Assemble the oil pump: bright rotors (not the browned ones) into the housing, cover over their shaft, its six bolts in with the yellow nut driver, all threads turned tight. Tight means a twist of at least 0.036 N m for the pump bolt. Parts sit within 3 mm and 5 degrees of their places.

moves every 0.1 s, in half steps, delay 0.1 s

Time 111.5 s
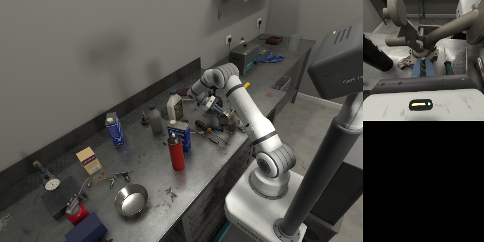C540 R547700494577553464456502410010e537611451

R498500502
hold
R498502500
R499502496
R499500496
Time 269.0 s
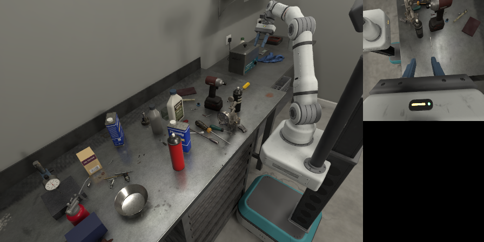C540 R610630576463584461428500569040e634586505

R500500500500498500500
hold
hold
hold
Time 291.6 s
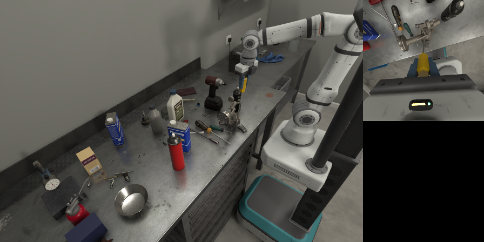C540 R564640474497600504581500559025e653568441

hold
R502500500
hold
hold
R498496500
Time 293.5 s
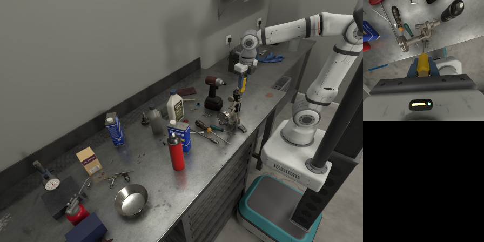C540 R563640475497600504581500559025e652568441

R498502502
R501504496
hold
R500506498
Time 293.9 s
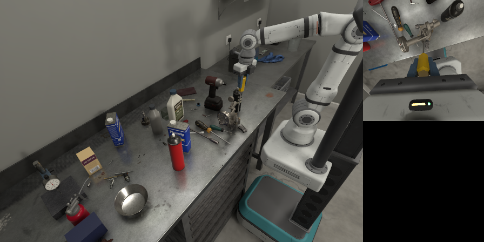C540 R563640475497600504581500559025e651568441

hold
hold
hold
R500498500
R500492500
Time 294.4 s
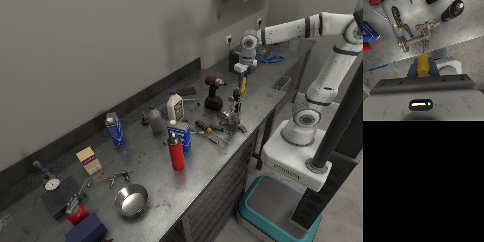C540 R563640475497600504581500559025e651568441

R502486498
R505484497
hold
hold
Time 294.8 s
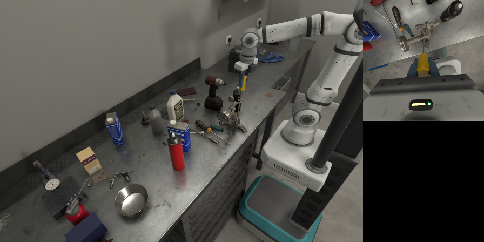C540 R563638475497600504581500559025e652568441

hold
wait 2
R500502498
R500506498
R502508498
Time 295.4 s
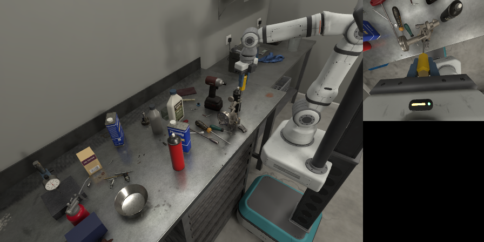C540 R563638474497600504581500559025e653568441

R502508500
R500506500
R500504500500498500500
R498502502
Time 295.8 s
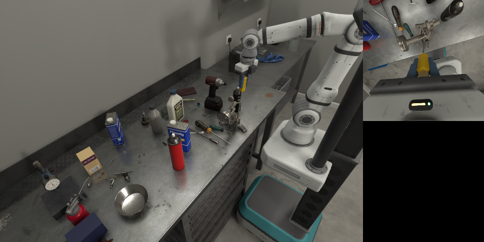C540 R564640474497600504581500559025e653568441

R497502505
R494500507
R497500505
R500502500
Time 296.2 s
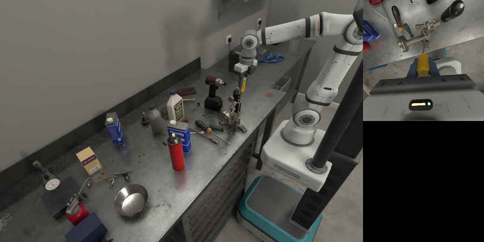C540 R563640475497600504580500559025e652568441

R503504497
R503504497
hold
hold
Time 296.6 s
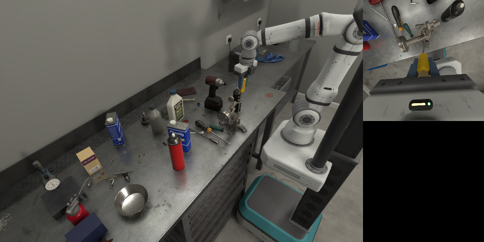C540 R563641475497600504580500560025e652568441

hold
R502498500498548502500
R500498498497596503500
R504500501495622505500
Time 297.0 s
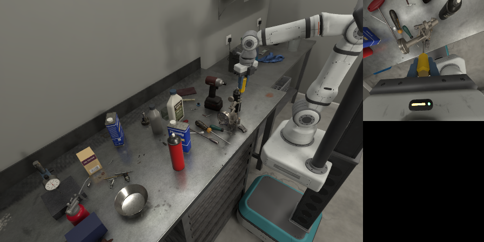C540 R563641475496600504591502542025e652568441

R500500500495624503500
R500500500495624503500
R496498499496624501500
R502498498495624503500
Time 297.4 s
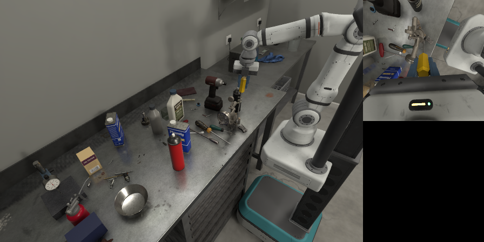C540 R563641475496600504591505459025e652568441

R502498500495624503500
R502500498495624503500
R498500498496624501500
R498500498496624501500
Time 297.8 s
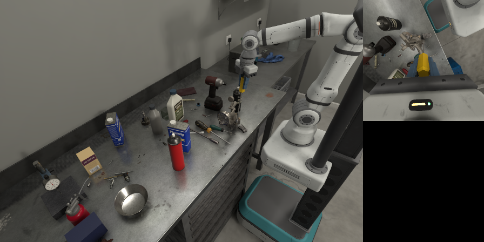C540 R563641475497600504517505402025e652568441

R502500498495624503500
R502500498495624503500
R503500505493624503500
R501498504493624503500
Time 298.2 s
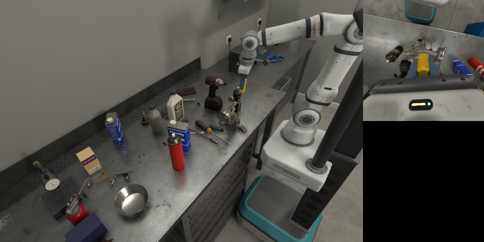C540 R563641475497600504445502416025e652568441

R502498500495624503500
R505498495497622503500
R504500501495624503500
R502500498495624503500
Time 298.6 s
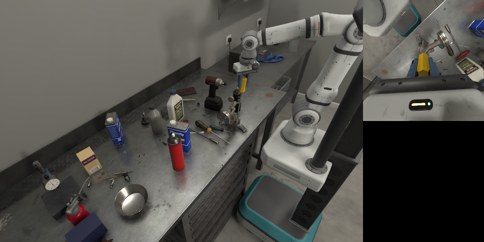C540 R563641475496600504401497486025e652568441

R497500503494624501500
R498500498496624501500
R504498499495624503500
R506498499495624503500
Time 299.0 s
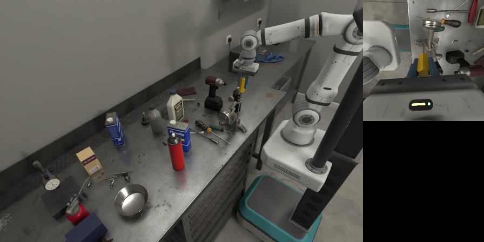C540 R563641475497600504426495567025e651568441

R504498499495616503500
R500494500496576499500
R500490500498524498500
R500490498501458496500
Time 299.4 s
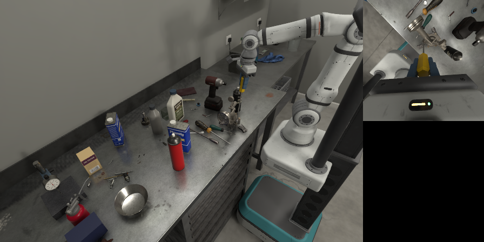C540 R563640475496600503481496598025e653568441

R500496500503406497500
R498498502503378497500
R499500504503372497500
R500498498505372497500
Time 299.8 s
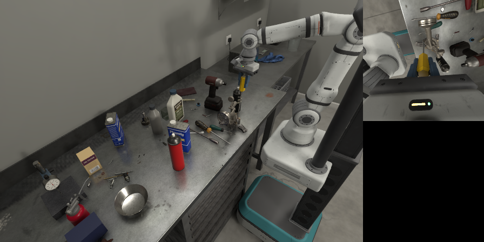C540 R563640475497600503427496568025e652568441

R500498498505372497500
R499498496505372495500
R498500502503372495500
R498500502503372495500
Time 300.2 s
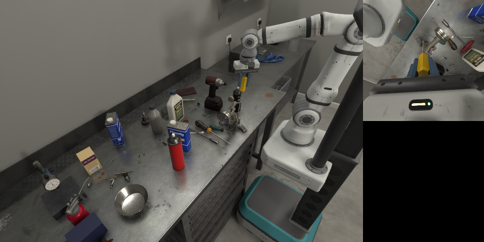C540 R563640475497600504401498485025e652568441

R502500502503374497500
R502500498505372497500
R499500496505372495500
R500498498505372495500
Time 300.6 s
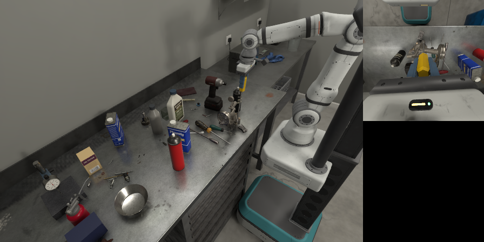C540 R563640475497600504459502409025e652568441

R500500500503372495500
R503500503503372497500
R501500496505372495500
R498498498505372495500
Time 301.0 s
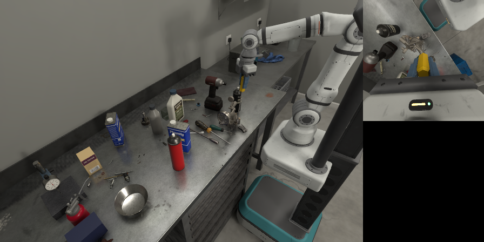C540 R563640475497600503534504406025e652568441

R501498496505372495500
R503500503503372497500
R503500503503372497500
R500500498505372495500
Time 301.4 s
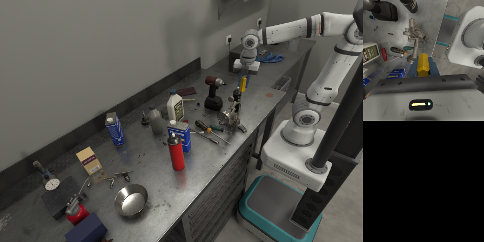C540 R564640475497600504595504468025e653568441

R498500498505372495500
R500500498505372495500
R503498503503380497500
R504498501502422498500
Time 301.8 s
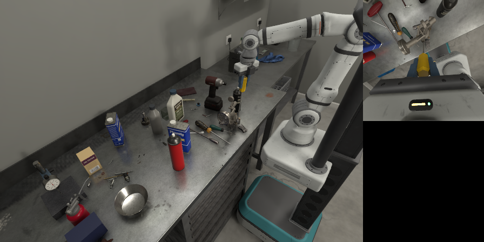C540 R564640474497600504585501553025e653568441

R498500500500468498500
R496500499
hold
R500498500500500500500
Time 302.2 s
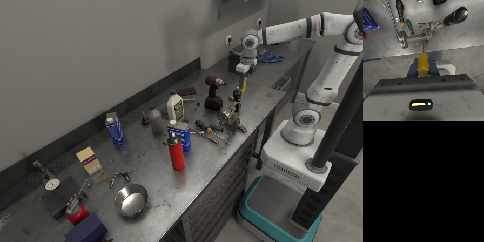C540 R563640474497600504570499572025e652568441

R502498500
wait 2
R500500502
hold
R498502502
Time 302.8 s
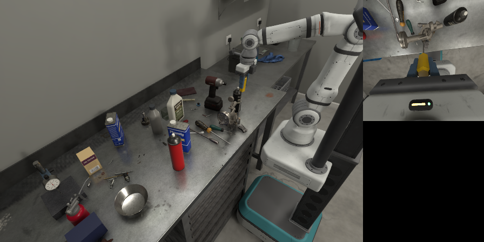C540 R564640475497600504570499572025e652568441

R500502502
R497502503
R497500505
R495500505
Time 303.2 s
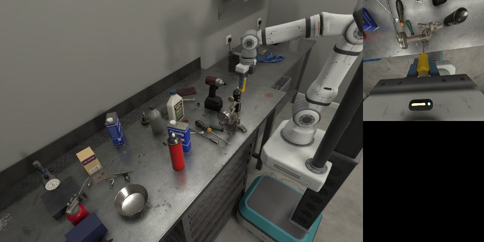C540 R563641475497600504570499572025e652568441

R495502505
R498504500
R503506497
R505506495
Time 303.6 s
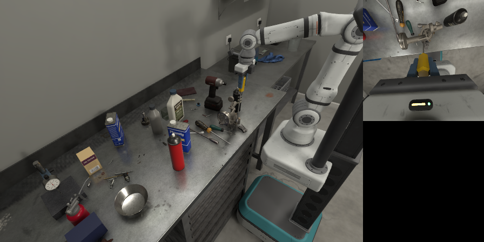C540 R563641476498600503570499572025e651568441

R507506495
hold
hold
hold
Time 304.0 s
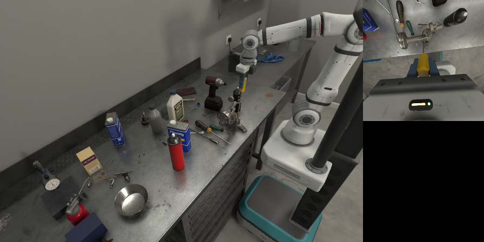C540 R564641475496600504570500572025e653568441

R500500498
R500494498
R502488498
R504486499
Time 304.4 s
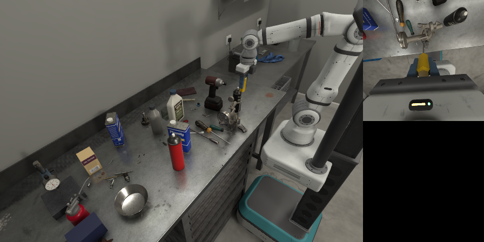C540 R564640475497600504570499572025e652568441

R502490498
R500494498
hold
hold
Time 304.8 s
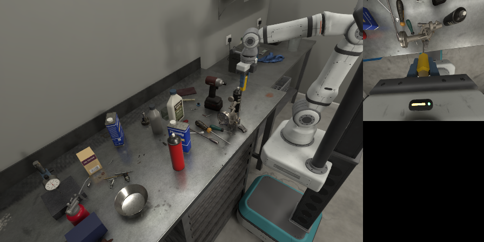C540 R564638474497600504570499572025e653569440

hold
R498506500
R496510499
R496510501
R495508503
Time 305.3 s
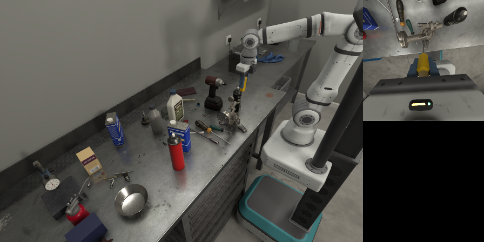C540 R564640474497600504570499572025e653568441

hold
hold
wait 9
R500500502
hold
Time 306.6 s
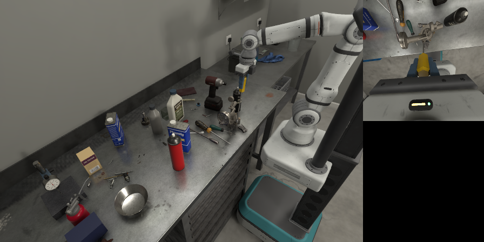C540 R563641475497600504570499572025e652568441

hold
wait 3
R500500502
R497500503
hold
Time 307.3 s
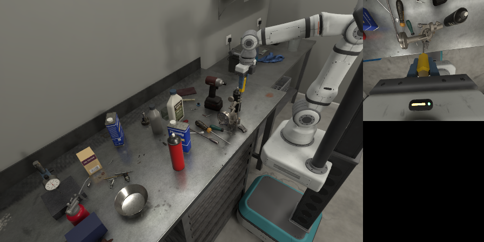C540 R563641475497600503570500572025e651568441

R495500503
R497500503
hold
hold
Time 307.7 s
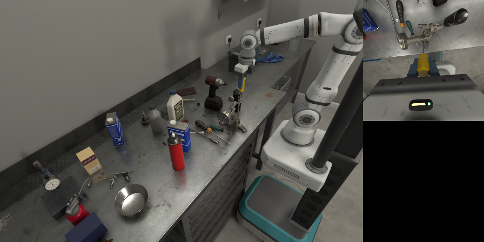C540 R562641476497600503570500572025e651568441

hold
R502500500502500502500
R502500502
hold
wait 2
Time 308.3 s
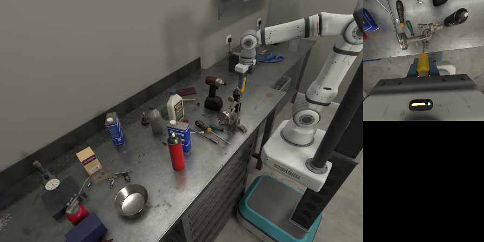C540 R563641476497600503570500572025e651568441

hold
R502502498
R503504497
hold
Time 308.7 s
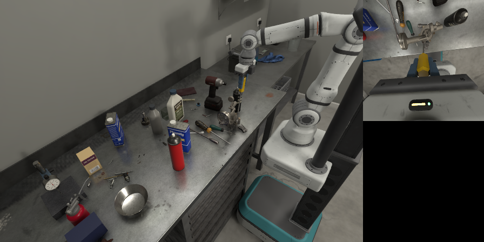C540 R563641476497600503570500572025e651568441

R502500498
hold
hold
R498498502498548500500
R498500498498598502500
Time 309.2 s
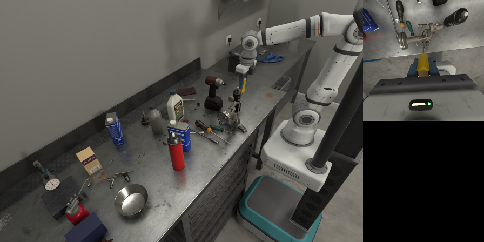C540 R563641475496600504571500571025e652568441

R498500498498626502500
R504500499497628503500
R505498505495628503500
R501498504496628501500
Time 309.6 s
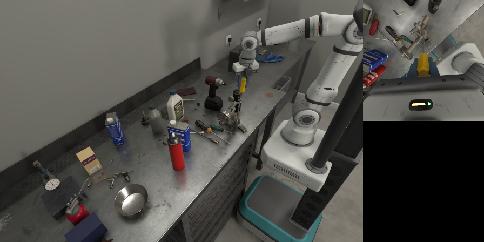C540 R563641475497600504600503504025e652568441

R498498498498628500500
R500500498498628500500
R504500499498628502500
R505500503496622501500
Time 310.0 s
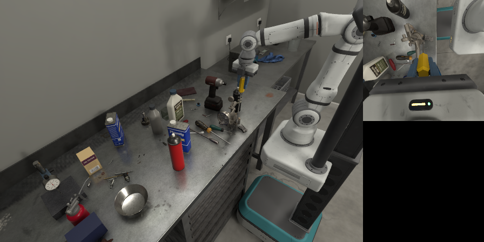C540 R563641475498600504566504425025e651568441

R503500497498594500500
R498500498498564498500
R500498498498548498500
R503498505496544499500
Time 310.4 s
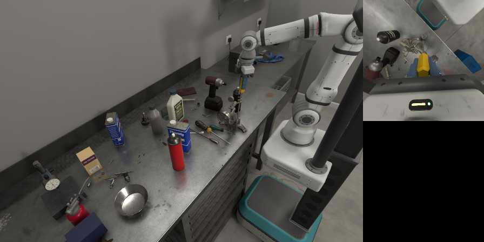C540 R563641475498600504505504400025e651568441

R502500500498542500500
R502500500498548500500
R500500498498574500500
R503500497498606502500
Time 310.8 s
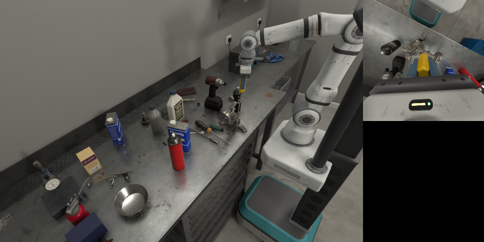C540 R563641475498600503474502404025e651568441

R501498496498622502500
R500498502496628501500
R500498502496628501500
R500500500498628502500
